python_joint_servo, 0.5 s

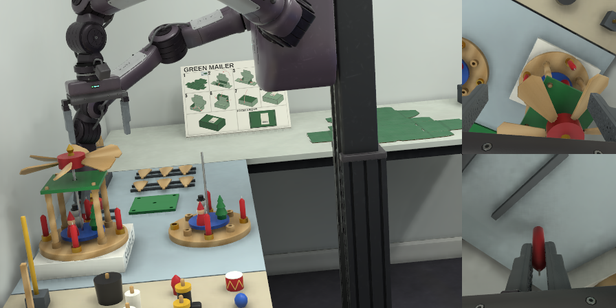R joints 78 1 -115 41 -48 12 84, 636 -16 56, 16 20 -97, -80 60 -1, 13. L joints 129 44 -129 99 -75 25 69, 505 271 320, 0 0 -100, 93 36 0, 110. Torso joints 784. Base. Camera 234 1754 649, -1 -96 -26, -100 3 -9
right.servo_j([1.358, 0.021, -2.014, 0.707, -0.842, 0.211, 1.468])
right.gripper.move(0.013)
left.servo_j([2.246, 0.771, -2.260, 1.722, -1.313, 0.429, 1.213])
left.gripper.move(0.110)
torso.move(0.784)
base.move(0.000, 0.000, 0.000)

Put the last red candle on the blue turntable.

right.servo_j([1.451, 0.193, -1.939, 1.287, -0.908, -0.044, 1.694])
right.gripper.move(0.000)
left.servo_j([2.245, 0.771, -2.261, 1.720, -1.312, 0.428, 1.212])
